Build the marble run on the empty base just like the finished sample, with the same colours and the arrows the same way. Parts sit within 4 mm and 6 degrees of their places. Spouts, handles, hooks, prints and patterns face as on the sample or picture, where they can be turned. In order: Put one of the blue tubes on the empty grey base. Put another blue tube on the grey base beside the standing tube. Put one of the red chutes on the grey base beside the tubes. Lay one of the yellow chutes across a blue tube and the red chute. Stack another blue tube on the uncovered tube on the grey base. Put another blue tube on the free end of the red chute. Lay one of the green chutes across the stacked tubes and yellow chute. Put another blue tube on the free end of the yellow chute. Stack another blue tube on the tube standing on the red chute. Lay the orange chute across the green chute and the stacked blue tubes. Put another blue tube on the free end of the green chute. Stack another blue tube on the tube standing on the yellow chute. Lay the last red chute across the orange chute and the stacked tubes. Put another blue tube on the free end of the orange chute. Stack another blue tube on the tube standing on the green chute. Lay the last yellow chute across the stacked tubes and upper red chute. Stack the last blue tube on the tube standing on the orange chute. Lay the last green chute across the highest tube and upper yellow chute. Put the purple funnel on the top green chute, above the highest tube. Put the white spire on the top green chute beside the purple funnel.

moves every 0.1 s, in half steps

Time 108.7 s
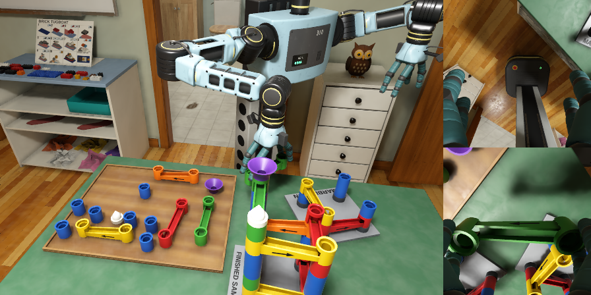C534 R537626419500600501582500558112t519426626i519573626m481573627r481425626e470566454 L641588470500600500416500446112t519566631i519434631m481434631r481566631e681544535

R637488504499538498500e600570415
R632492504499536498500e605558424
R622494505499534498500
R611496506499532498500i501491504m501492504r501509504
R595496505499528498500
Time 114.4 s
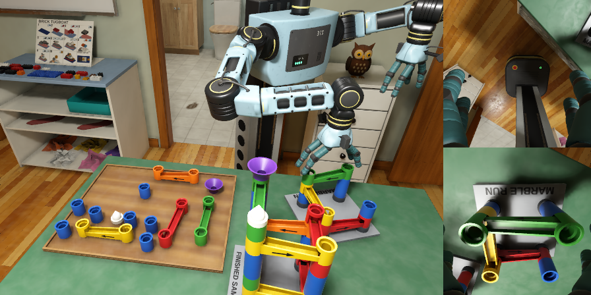C534 R577626419500600500597500523112t518419622i519581621m481581622r481418622e503582435 L642588470500600500416500446112t519566631i519434631m481434631r481566631e681544535

R404472479500470500500t500510506i500488508m500488508r500511507
R384486476500464500500t500513506i500489506m500490506r500513506
R376494473500462500500t500512504i500490504m500490504r500512504
R374498473501462502500t500510503i500489502m500489502r500511503
R374500473501462502500t500513501i500488501m500487501r500513501
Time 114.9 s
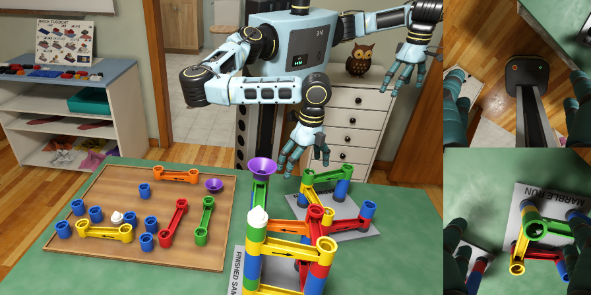C534 R555623414501600500590499544109t518438631i519563631m481563631r481437631e484576442 L641588470500600500416500446112t519566631i519434631m481434631r481566631e681544535

R374502473501460502500t500512500i500488500m500489500r500513500
R374508473501460502500t500511500i500488500m500489500r500512500
R375516474498460501500t500511500i500489500m500490500r500511500
R376522473498462501500t500511500i500488500m500489500r500512500
R376526473498462501500t500511500i500488500m500489500r500512500
